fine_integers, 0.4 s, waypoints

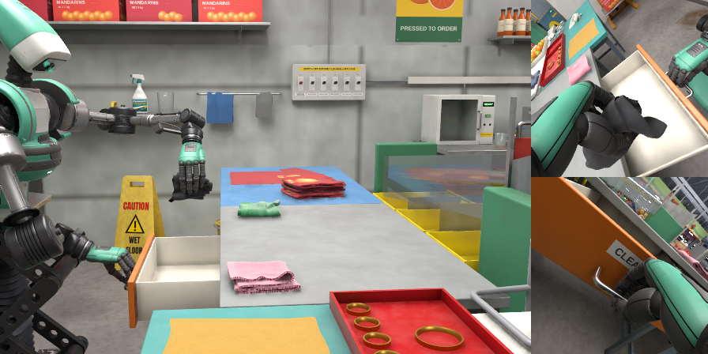R 303 9 690, 40 0 -91, 91 1 40, 0, tips 15 45 122, 20 58 124, 4 58 124, -13 61 121, -28 59 109. L 462 133 929, -1 0 -100, 0 100 0, 21, tips 16 -27 125, 21 -63 126, 4 -63 125, -13 -57 122, -28 -58 110. Base. Camera 576 -1490 1240, 7 98 -17, 100 -7 0
30343,923,68970,19768,20011,4137,0,1549,4535,12222,2012,5784,12380,410,5763,12428,-1297,6127,12085,-2762,5867,10868,46233,13302,92860,-10,-31312,30,2094,1603,-2701,12485,2105,-6258,12575,379,-6332,12523,-1256,-5744,12169,-2807,-5845,10954,0,0,0

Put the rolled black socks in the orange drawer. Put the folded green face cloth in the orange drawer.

28413,929,69243,19883,20026,4194,0,1885,7363,10657,2055,4275,11737,463,5164,12108,-1248,5667,11916,-2674,5707,10818,46056,13107,92623,-7,-31326,35,602,1492,-3012,12454,2086,-5983,12474,388,-6256,12470,-1232,-5669,12156,-2790,-5870,10951,50,3,-1
